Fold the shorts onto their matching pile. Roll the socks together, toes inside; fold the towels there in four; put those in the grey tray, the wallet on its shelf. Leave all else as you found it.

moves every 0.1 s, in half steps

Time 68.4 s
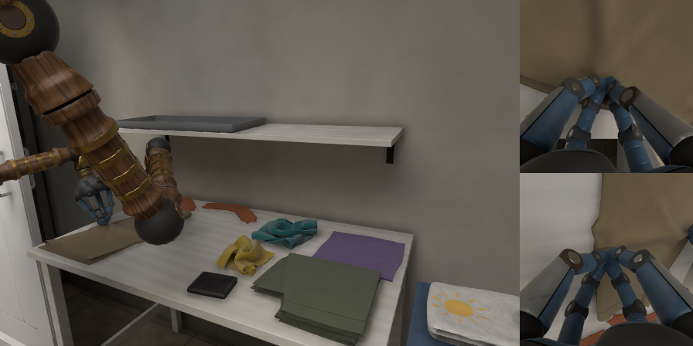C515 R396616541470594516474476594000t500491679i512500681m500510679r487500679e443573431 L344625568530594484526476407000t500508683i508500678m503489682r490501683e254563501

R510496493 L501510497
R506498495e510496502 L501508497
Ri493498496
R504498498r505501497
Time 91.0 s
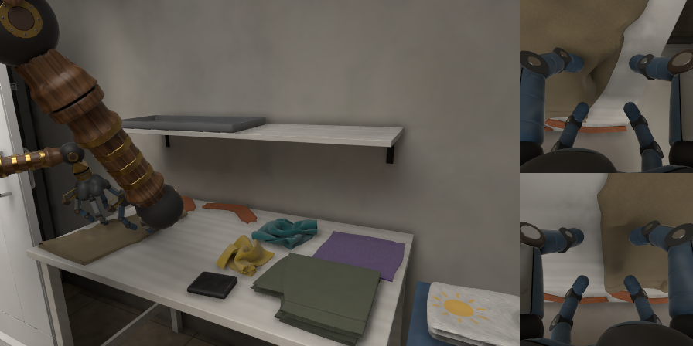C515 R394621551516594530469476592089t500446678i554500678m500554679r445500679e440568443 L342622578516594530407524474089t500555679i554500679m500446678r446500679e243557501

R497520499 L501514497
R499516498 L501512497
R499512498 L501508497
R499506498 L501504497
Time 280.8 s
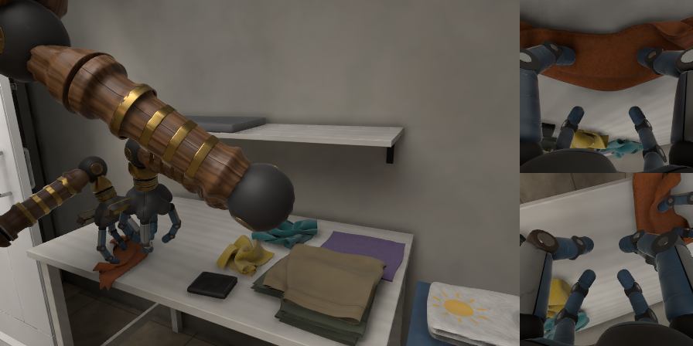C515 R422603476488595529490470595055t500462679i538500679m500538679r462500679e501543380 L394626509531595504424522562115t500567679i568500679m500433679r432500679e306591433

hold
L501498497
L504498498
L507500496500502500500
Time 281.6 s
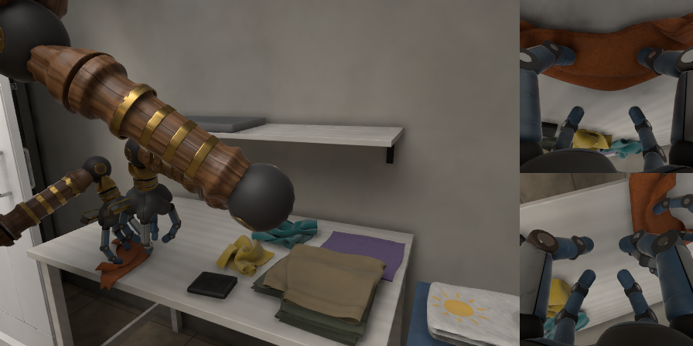C515 R422603476488595529490470595055t500462679i538500679m500538679r462500679e501543380 L397626508530595503426522563115t500567679i568500679m500433679r432500679e306591435

L509498495500504500500
L509498495
L509500495500504500500
L509500495
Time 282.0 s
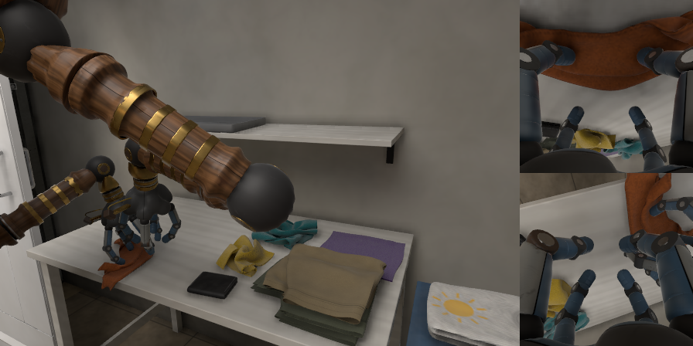C515 R422603476488595529490470595055t500462679i538500679m500538679r462500679e501543380 L400626507530595502428521566115t500567679i568500679m500433679r432500679e307591438

L507498496
L504498498499502498500
L502498499
hold
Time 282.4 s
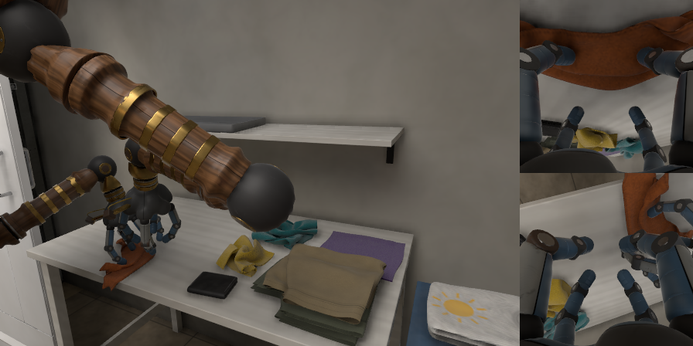C515 R422603476488595529490470595055t500462679i538500679m500538679r462500679e501543380 L402626506530595501428522566115t500567679i568500679m500433679r432500679e307592439

hold
hold
L495500496502500499500
L494502492502502499500
L492502488
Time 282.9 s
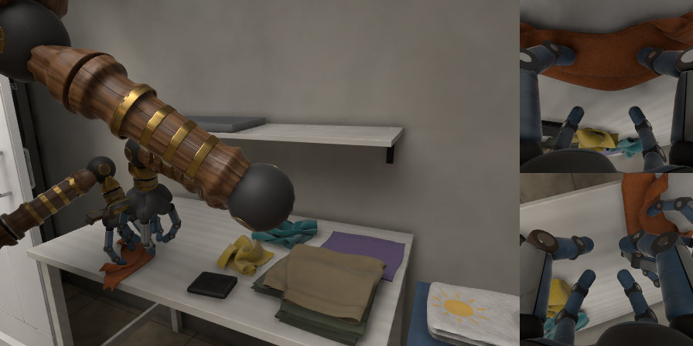C515 R422603476488595529490470595055t500462679i538500679m500538679r462500679e501543380 L401626506531595502429522567115t500567679i568500679m500433679r432500679e306591437

L489500488
L489500488
L491500487
L492500488
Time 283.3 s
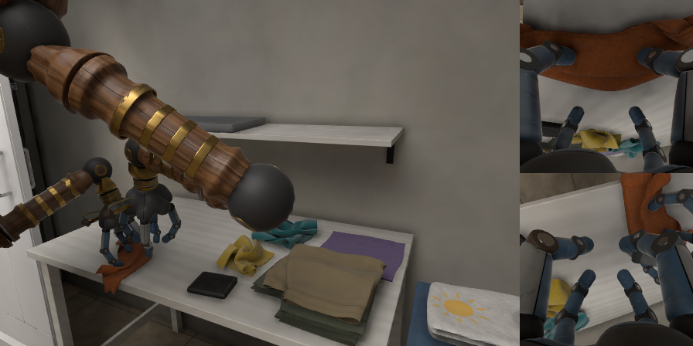C515 R422603476488595529490470595055t500462679i538500679m500538679r462500679e501543380 L400626503531595502429522567115t500567679i567500679m500433679r432500679e306591434

L492500488
L493500490t500501499
L495500494
hold
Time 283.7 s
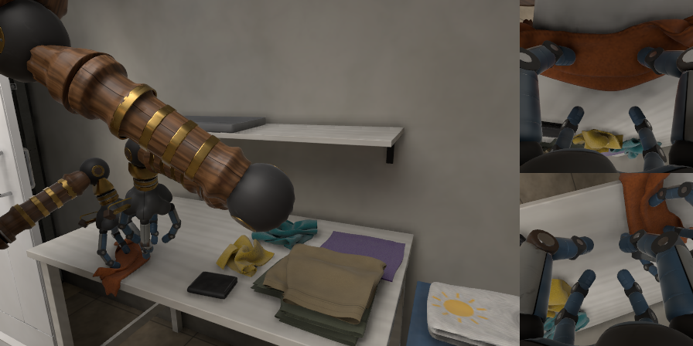C515 R422603476488595529490470595055t500462679i538500679m500538679r462500679e501543380 L398626501531595502429522567116t500568678i567500679m500433679r432500679e305591431

Li501501500
Lt500500501
hold
hold
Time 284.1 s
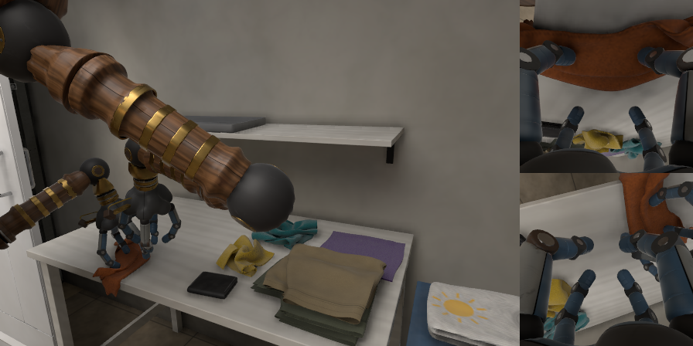C515 R422603476488595529490470595055t500462679i538500679m500538679r462500679e501543380 L398626501531595502429522567116t500568679i567500679m500433679r432500679e305591431

hold
L496500502 B499499500
L497500506t500499500 B498499500
L497498508i502500500 B496498500
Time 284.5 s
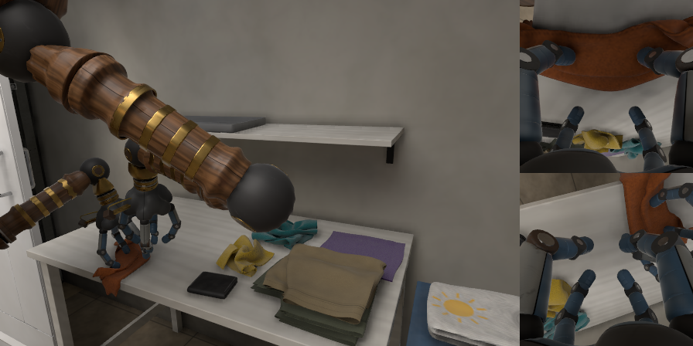C515 R422603475488595529490470595055t500462679i538500679m500538679r462500679e501543380 L398626502531595502429522567115t500567679i568500679m500433679r432500679e305591431

L498500510 B495498500
L497500511i501500499 B494497500
L497500515 B493496499
L498500517t500501499 B492496500
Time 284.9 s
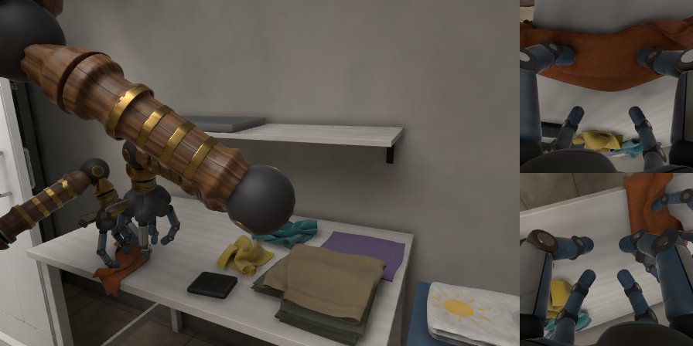C515 R422603473488595529490470595055t500462679i538500679m500538679r462500679e501543376 L398626501531595502429522567115t500567679i568500678m500433679r432500679e306591431

L498498519 B491496500
L496498522i501501501 B491495499
L497500524 B490494499
L498500526t500500501i499500501 B489494500
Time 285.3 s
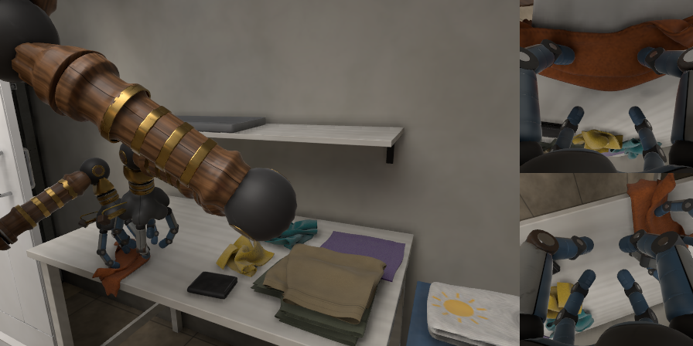C515 R422603467488595529490470595055t500462679i538500679m500538679r462500679e501543372 L398626502530595502429522567116t500568678i569500679m500433679r432500679e306592431

L499498528 B488494500
L497498529 B487493499
L498500530 B486493499
L498500530 B486493500
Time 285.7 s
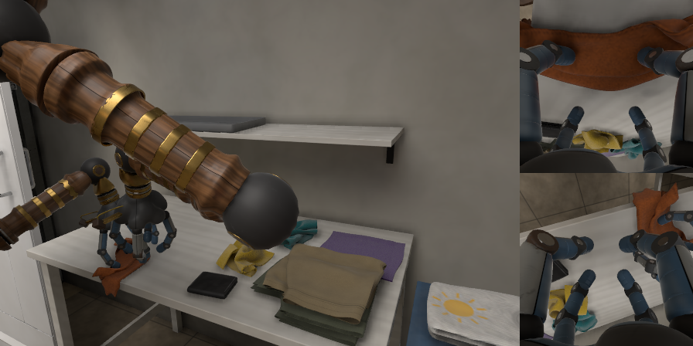C515 R422603460488595529490470595055t500462679i538500679m500538679r462500679e501543365 L399626502530595501429522567116t500568679i568500679m500433679r432500679e307592430

L498500530502498499500 B486493500
L497500533 B486492499
L497500533 B486492499
L497498533 B485492499
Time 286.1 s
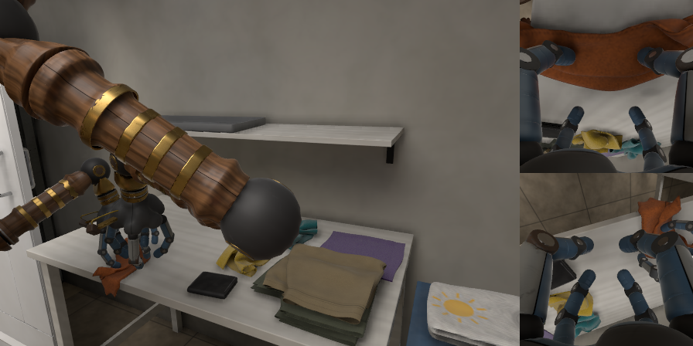C515 R422603453488595529490470595055t500462679i538500679m500538679r462500679e501543358 L399626502530595502429521567115t500568679i568500679m500433679r432500679e308592429

L497498533 B485493499
L497500533 B485493500
L497500533 B486492500
L497500533 B486492499
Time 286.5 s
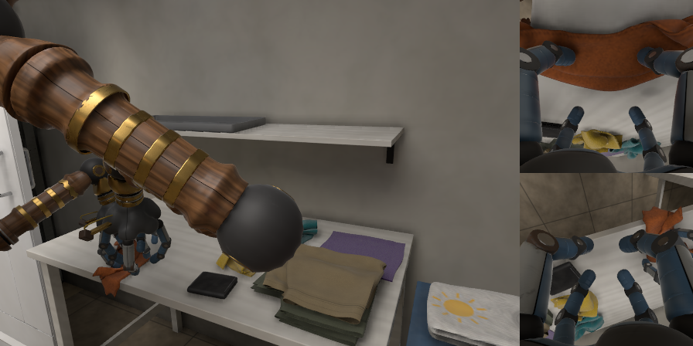C515 R422603446488595529490470595055t500462679i538500679m500538679r462500679e501543350 L399626502531595502429521567115t500568679i567500679m500433679r432500679e309592428

L498500530 B486493499
L497498529 B486493500
L497498529 B487493500
L497500529 B488494499
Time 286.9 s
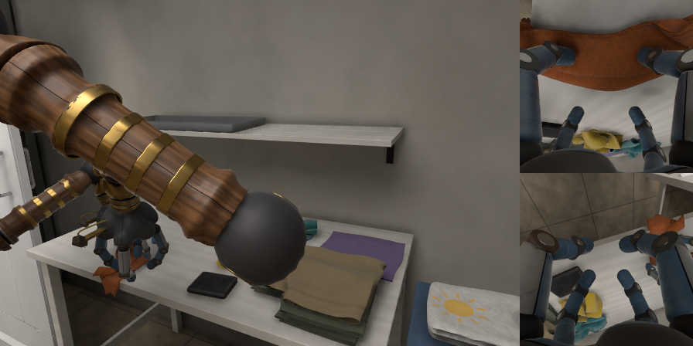C515 R422603440488595529490470595055t500462679i538500679m500538679r462500679e500543343 L399626502530595502429521567115t500568679i567500679m500433679r432500679e310591428

L496500527i501500500 B489494499
L497500524 B489494500
L498498522t500500499 B490495500
L497498520i501501500 B491495499
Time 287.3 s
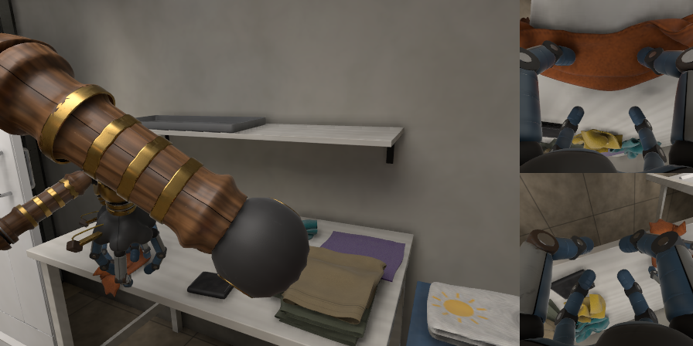C515 R423603434488595529491470595055t500462679i538500679m500538679r462500679e500543337 L399626502530595502429521567115t500568679i567500679m500433679r432500679e310591427

L496500518 B492496499
L498500517 B493496500
L499500514t500500501 B494497500
L497500511 B494497500
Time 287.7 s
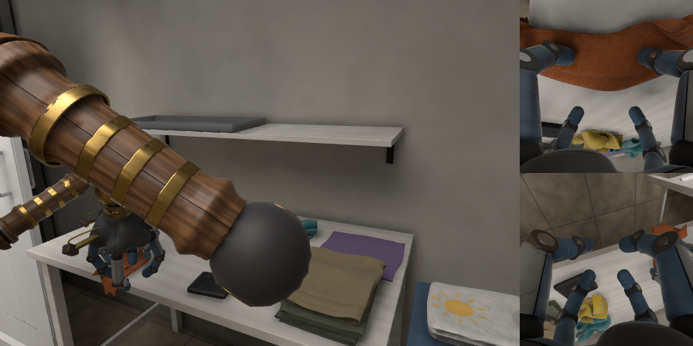C515 R423603430488595529491470595055t500462679i538500679m500538679r462500679e500543333 L399626502530595502429521567115t500568679i568500679m500433679r432500679e311590427

L498498508 B496498500
L498498505 B497498500
hold
hold
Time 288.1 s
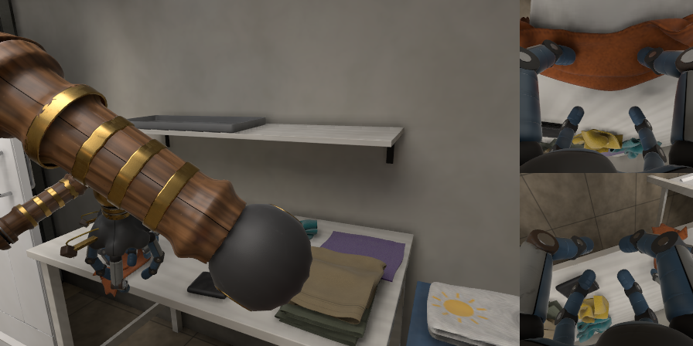C515 R423603429488595529491470595055t500462679i538500679m500538679r462500679e500543332 L399626502531595502429521567115t500568679i568501679m500433679r432500679e311590426

L497500499i500499500
hold
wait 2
L497498499
Lt500500499
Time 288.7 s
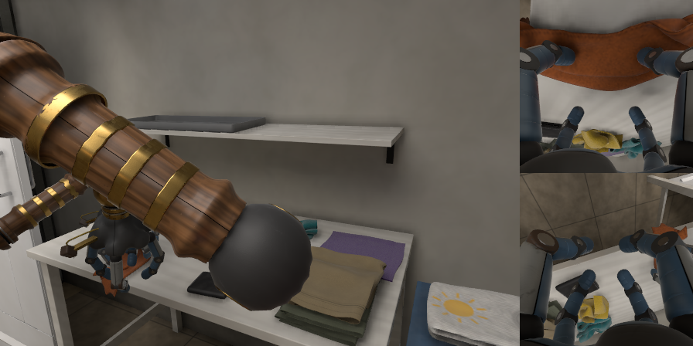C515 R423603429488595529491470595055t500462679i538500679m500538679r462500679e500543332 L399626502531595502429521567115t500568679i568500679m500433679r432500679e311590426

Le508500498
hold
Le509500495
Lt500500501
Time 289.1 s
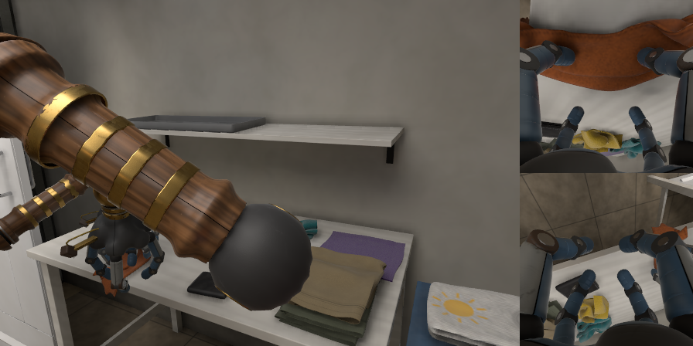C515 R423603429488595529491470595055t500462679i538500679m500538679r462500679e500543332 L399626502531595502429521567115t500568678i568500679m500433679r432500679e312590425

Li501501500e510500497
hold
hold
Le510498497
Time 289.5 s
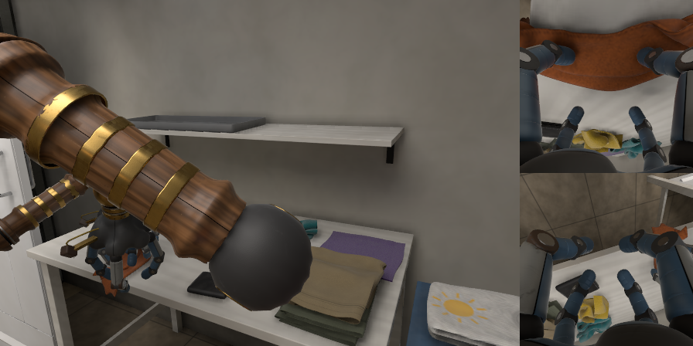C515 R423603429488595529491470595055t500462679i538500679m500538679r462500679e500543332 L399626502531595502429521567115t500568679i568500679m500433679r432500679e313590424

hold
hold
Le510500497
hold
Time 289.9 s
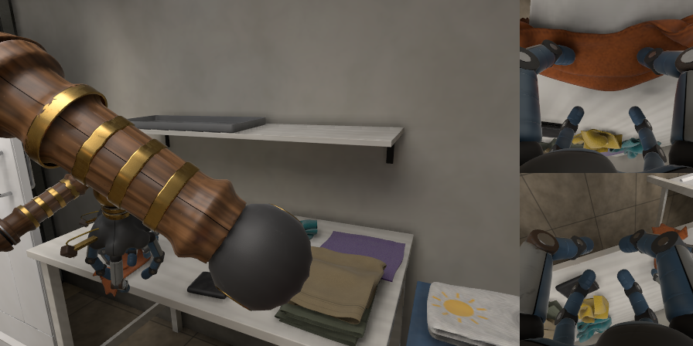C515 R423603429488595529491470595055t500462679i538500679m500538679r462500679e500543332 L399626502531595502429521567115t500567679i568500679m500433679r432500679e315590423

hold
Le510500497
Rt500499500i501500500m500501500r499500500 Li500500501
R502498499t500494500i506500500m500506500r494500500 L499490498
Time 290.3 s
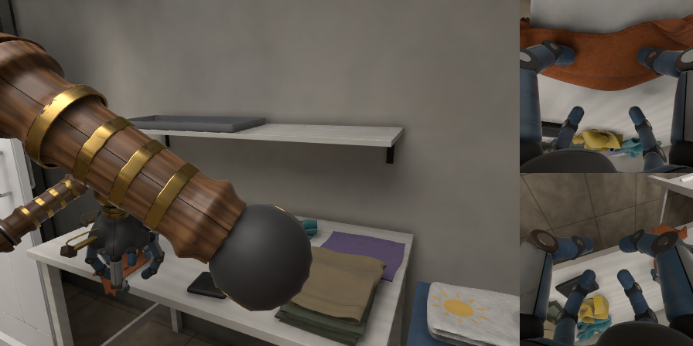C515 R423603429488595529491470595056t500462679i538500679m500538679r462500679e500543332 L399626502531595502429521567115t500567679i568500679m500433679r432500679e316590422

R507498496t500488500i512500500m500512500r488500500 L497476499
R513500495502498499500t500484500i516500500m500516500r484500500 L499464498502498499500
R519500497502494499500t500483500i518500500m500518500r482500500 L498454496502496499500i499500499
R521498498503486496500t500483500i518500500m500518500r482500500 L496458493504490495500
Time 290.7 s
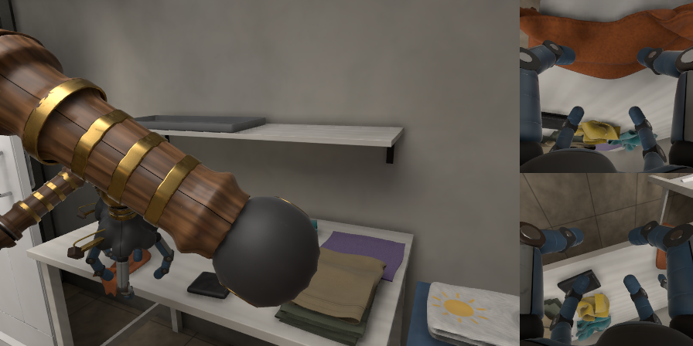C515 R427603428488595530487469594094t500442679i556500679m500556679r444500679e502540329 L399617502532595505428521566115t500567679i567500679m500433679r432500679e317590423

R518498500506476494500t500483500i518500500m500518500r482500500 L493472488507484492500
R514498501508470494500t500486500i516500500m500516500r484500500 L490484481509480491500
R513498502510468493500t500491500 L489488474509478491500
R511498503511468494500 L486490469509478491500
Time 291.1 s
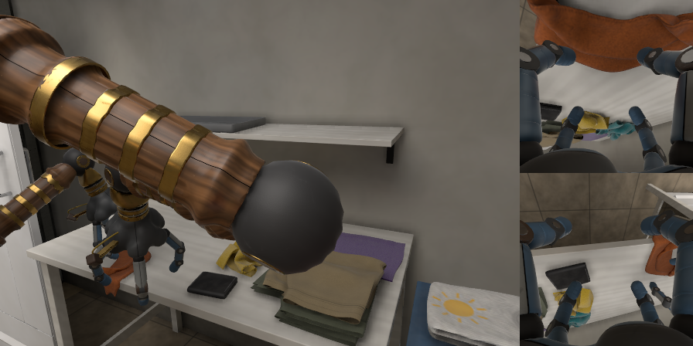C515 R430603429486593533464464586128t500426679i574500679m500574679r426500679e507530328 L397614498536592516419522555115t500567679i567500679m500433679r432500679e311591415

R511500503509468495500 L484492466509478491500
R511500503508470494500 L484492461510478490500
R509498504508470494500 L483494459510478490500e445500448
R507498505508470494500 L482496458510478490500
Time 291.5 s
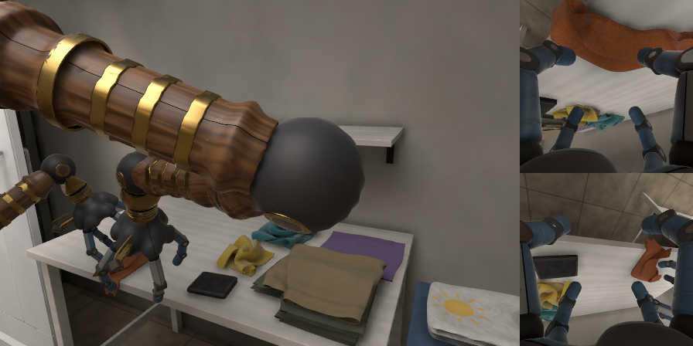C515 R433603430482592535443462573129t500426679i575500679m500575679r425500679e512520329 L394612490538588529413524542115t500567679i567500679m500433679r432500679e301592403

R508498507508470494500 L482496458510478490500
R508498507509470495500 L481498460509478491500
R510498506509468495500 L482498462509480491500
R510500506511468494500 L483500464510480488500
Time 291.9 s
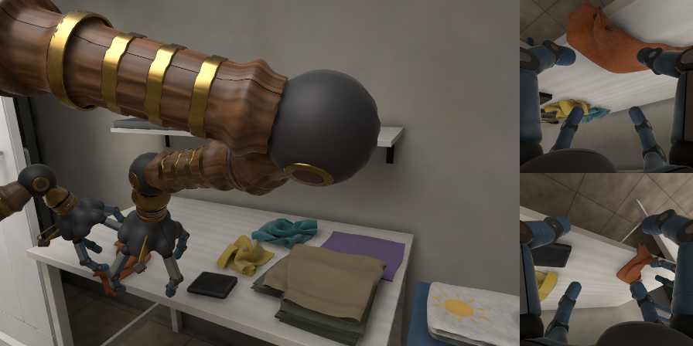C515 R435603432478591536426460554129t500425679i575500679m500575679r425500679e516510332 L391612481539582541409528529115t500567679i567500679m500433679r432500679e289591392

R508500507512470496500 L483504464510480485500
R508500507511470499500 L483508464509482484500
R509502509511470499500 L481512465508482482500
R509504509512470498500 L482514466510482481500
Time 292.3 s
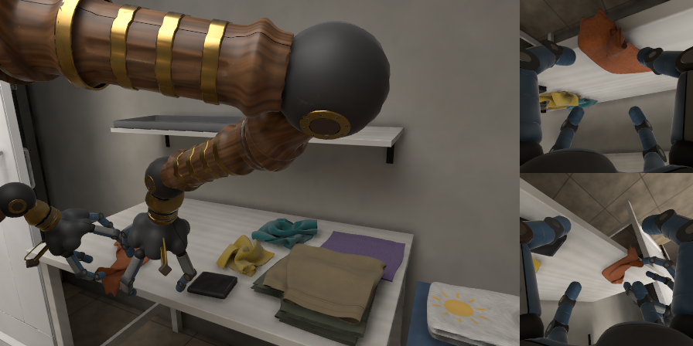C515 R437604434471588538415458532129t500425679i575500679m500575679r425500679e519499335 L387613474542574553409538518115t500567679i567500679m500433679r432500679e277587380

R509506509512470498500 L483516464511482483500
R509506509511470499500 L482520462509482484500
R510508510511470499500 L481524465509482484500
R509508513512470498500 L481528465511482483500
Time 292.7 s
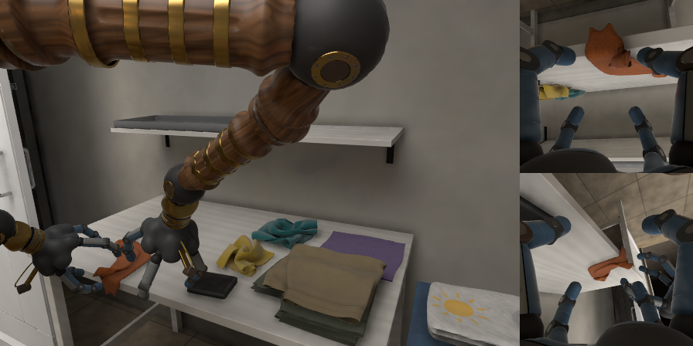C515 R440605436463585537410457507129t500425679i575500679m500575679r425500679e521487344 L384618467542564564413548508115t500567679i567500679m500433679r432500679e267580368

R508508511512470498500 L482530462511482483500
R508508511510472497500 L483528464509484484500
R508508511510476497500 L483526468509486486500
R505506509508480498500 L487522475506488490500e501480459
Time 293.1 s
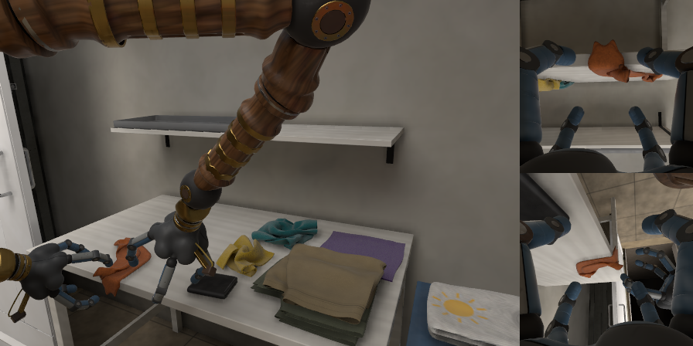C515 R441607439457583536410459487129t500425679i575500679m500575679r425500679e521475359 L381623461540556572418557502115t500568679i567500679m500433679r432500679e265573354

R503502505504486500500 L490516481504492491500e499488480
R500500504502492499500 L492508489502494495500e496494493
hold
hold
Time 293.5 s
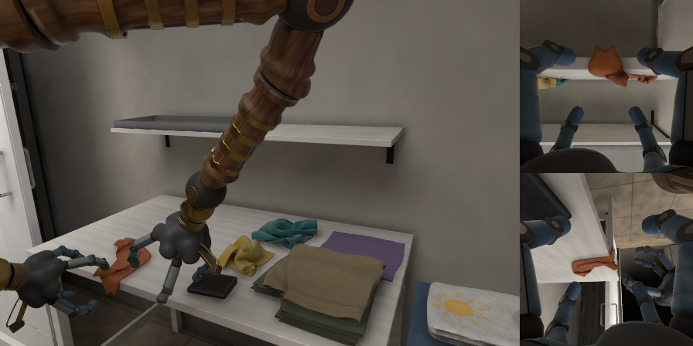C515 R442608440455582535411460480129t500425679i575500679m500575679r425500679e519470367 L380625458539553575420560499115t500568679i567500679m500433679r432500679e264571351

R498498496
hold
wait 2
R496498497
hold
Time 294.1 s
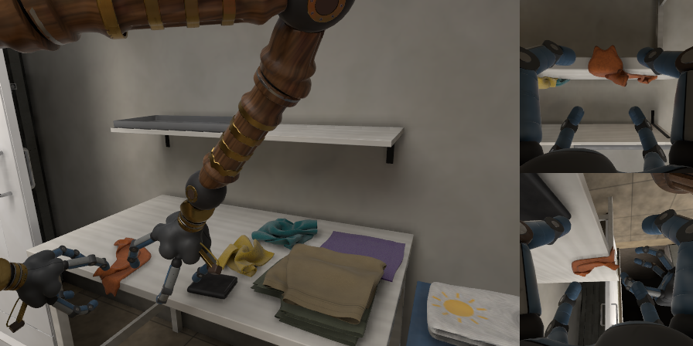C515 R442608440455582535411460480129t500425679i575500679m500575679r425500679e519470367 L380625458539553575420560499115t500568679i567500679m500433679r432500679e264571351

hold
L497500499i501500500
L499508503t500504500i504500500m500495500r496500500
L499516507502500499500
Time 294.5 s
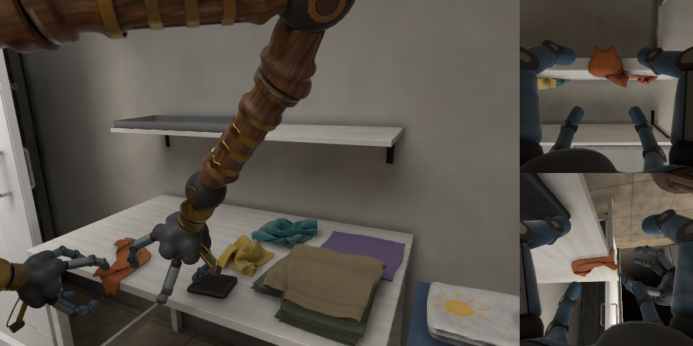C515 R442608439455582535411460480129t500425679i575500679m500575679r425500679e519470366 L380626458539553575420560499115t500568679i568500679m500433679r432500679e265572352

L499522512
L501530515
L504530520
L506528524
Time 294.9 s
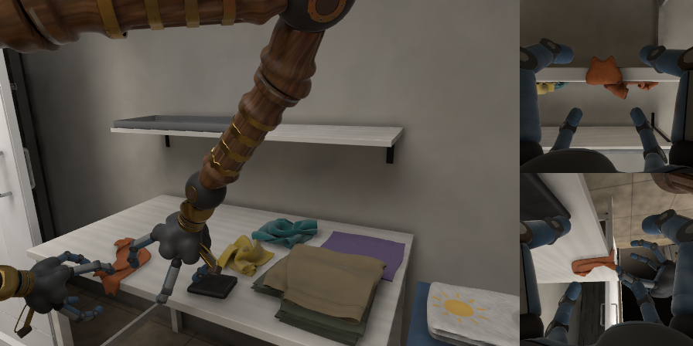C515 R442608439455582535411460480129t500425679i575500679m500575679r425500679e519470366 L381632462539552576420560500124t500571679i571500679m500428679r429500679e267574354

L507524526
L508518528500502500500
L512514530
L512512530
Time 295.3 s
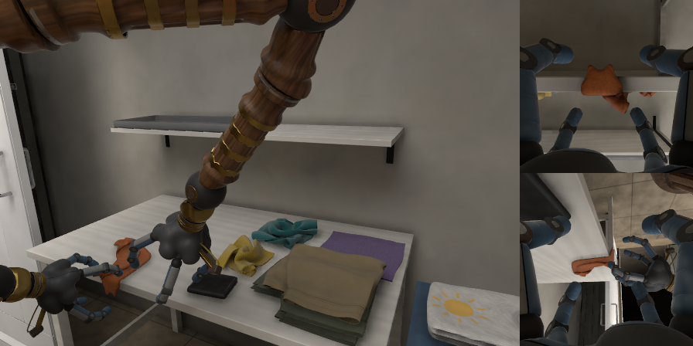C515 R442608439455582535411460480129t500425679i575500679m500575679r425500679e519470366 L383637468540552575420560500124t500571679i571500679m500428679r429500679e271578359

L512508532
L514504531
L515500533
L515500533
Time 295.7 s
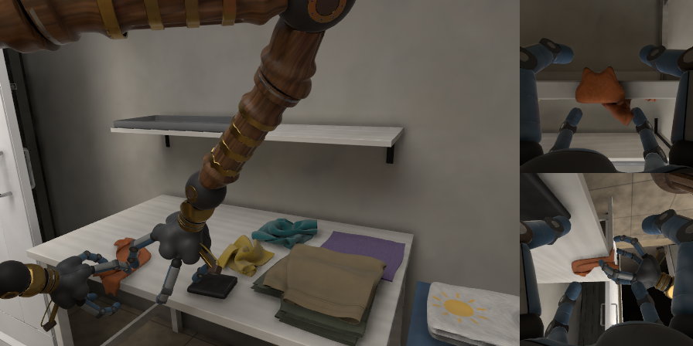C515 R442608439455582535411460480129t500425679i575500679m500575679r425500679e519470366 L387638476540552575420560500124t500571679i571500679m500428679r429500679e275581365

L513500529
L510500524
L508498519
L505498513
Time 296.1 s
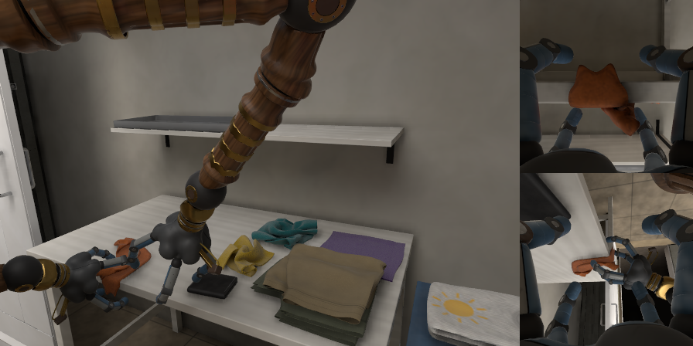C515 R442608439455582535411460480129t500425679i575500679m500575679r425500679e519470366 L390638481540552575420560500124t500571679i571500679m500428679r429500679e278584369

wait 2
L497498499
hold
Lt500497500i497500500m500503500r503500500
L499498498t500495500i495500500m500505500r505500500
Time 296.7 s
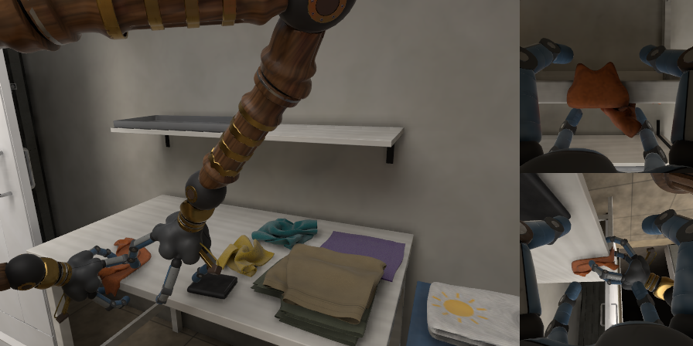C515 R442608439455582535411460480129t500425679i575500679m500575679r425500679e519470366 L390638482540553575420560500123t500571679i571500679m500428679r429500679e278584370

L498498496498498501500m500505500
L497496495t500495500i495500500m500505500r505500500
L499496494t500495500i495500500m500505500r505500500
L497498495t500495500i495500500m500505500r505500500
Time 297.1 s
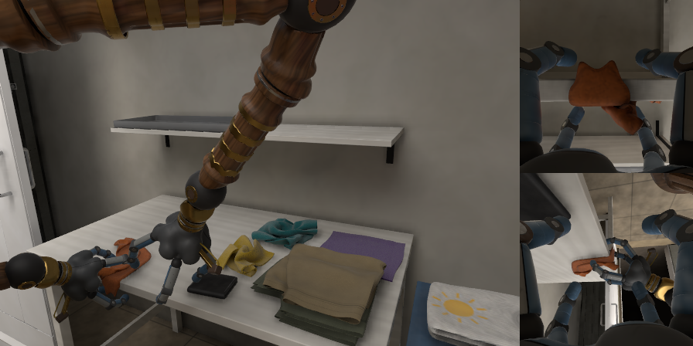C515 R442608439455582535411460480129t500425679i575500679m500575679r425500679e519470366 L390638482539553575420560499112t500565679i565500679m500434679r434500679e278584370

L497498495t500494500i495500500m500505500r505500500
Lt500494500i495500500m500505500r505500500
L498496496t500494500i495500500m500505500r505500500
L497496495t500494500i495500500m500505500r505500500
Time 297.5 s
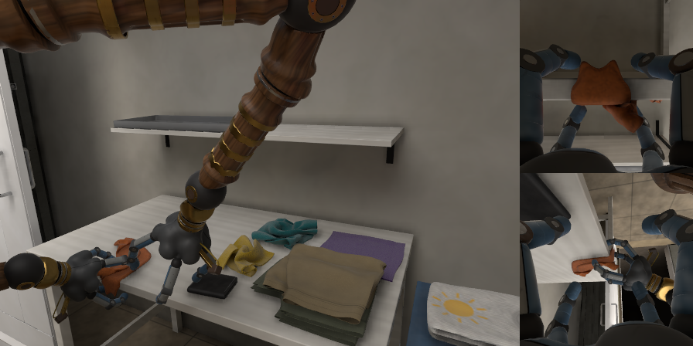C515 R442608439455582535411460480129t500425679i575500679m500575679r425500679e519470366 L390637481539553575420560499097t500557679i559500679m500440679r441500679e278584369

L497498495t500494500i495500500m500505500r505500500
L497498495t500494500i495500500m500505500r505500500
L496496493t500494500i495500500m500505500r505500500
L495496491t500494500i495500500m500505500r505500500
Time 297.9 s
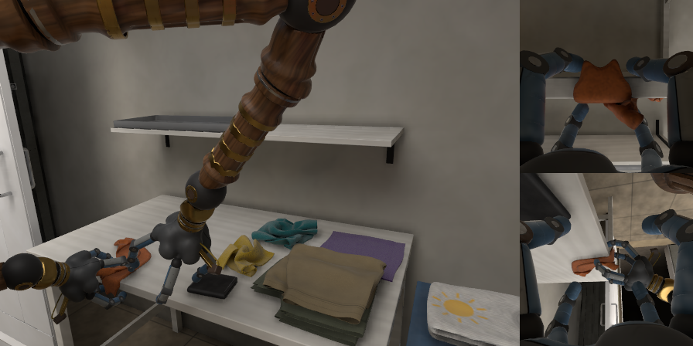C515 R442608439455582535411460480129t500425679i575500679m500575679r425500679e519470366 L390637479539553575420560499084t500549679i553500679m500446679r447500679e277583369

L494496492t500494500i495500500m500505500r505500500
L494496492t500494500i495500500m500505500r505500500
L494496489t500499499i495500500m500505500r505500500
L493496488t500500499i495500500m500505500r505500500
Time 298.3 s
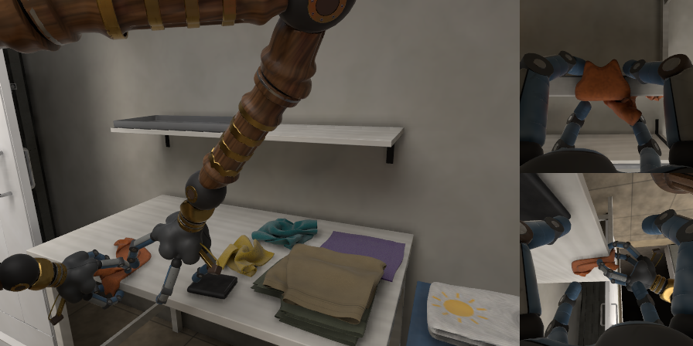C515 R442608439455582535411460480129t500425679i575500679m500575679r425500679e519470366 L389637478539553575420560499074t500544680i548500679m500451679r452500679e276583367

L494496489i495500500m500505500r505500500
L494496492i495500500m500505500r505500500
L494496494i495500500m500505500r505500500
L495496496i495500500m500505500r505500500
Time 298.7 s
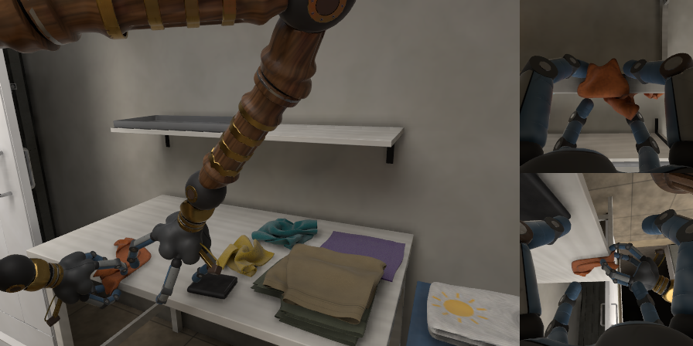C515 R442608439455582535411460480129t500425679i575500679m500575679r425500679e519470366 L388636476539553575420560499068t500545679i542500679m500457679r458500679e275582366

L495496496i495500500m500505500r506500500
L495496496i495500500m500505500r506500500
L495496496i495500500m500505500r506500500
L495496496i500499500m500505500r506500500
